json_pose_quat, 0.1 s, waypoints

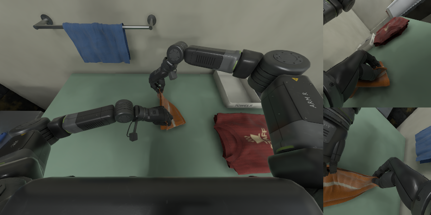R 482 14 135, -1 -14 -99, 8 99 -14, 1, tips 15 36 126, 21 51 126, 4 52 127, -12 47 122, -28 49 109. L 312 -22 74, 6 -34 -94, -16 92 -35, 0, tips 15 -45 123, 22 -56 125, 4 -56 125, -13 -51 122, -27 -53 110. Base. Head 0 54. Camera 83 1 574, 55 0 -84, 0 -100 0
{"right": {"position": [0.482, 0.014, 0.135], "rotation": [0.001, -0.039, -0.997, 0.071], "gripper": 0.001, "thumb": [0.015, 0.036, 0.126], "index": [0.021, 0.051, 0.126], "middle": [0.004, 0.052, 0.127], "ring": [-0.012, 0.047, 0.122], "little": [-0.028, 0.049, 0.109]}, "left": {"position": [0.312, -0.022, 0.074], "rotation": [0.016, -0.086, 0.980, -0.177], "gripper": 0.000, "thumb": [0.015, -0.045, 0.123], "index": [0.022, -0.056, 0.125], "middle": [0.004, -0.056, 0.125], "ring": [-0.013, -0.051, 0.122], "little": [-0.027, -0.053, 0.110]}, "base": [0.000, 0.000, 0.000], "head": [0.000, 0.951]}

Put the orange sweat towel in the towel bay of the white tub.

{"right": {"position": [0.481, 0.014, 0.134], "gripper": 0.000, "thumb": [0.019, 0.071, 0.110], "index": [0.019, 0.032, 0.117], "middle": [0.005, 0.041, 0.121], "ring": [-0.012, 0.048, 0.122]}, "left": {"position": [0.309, -0.022, 0.081], "rotation": [0.013, -0.080, 0.984, -0.158], "thumb": [0.019, -0.067, 0.111], "index": [0.020, -0.042, 0.119], "middle": [0.004, -0.050, 0.122], "little": [-0.027, -0.054, 0.110]}, "base": [0.000, -0.001, 0.000], "head": [-0.015, 0.940]}
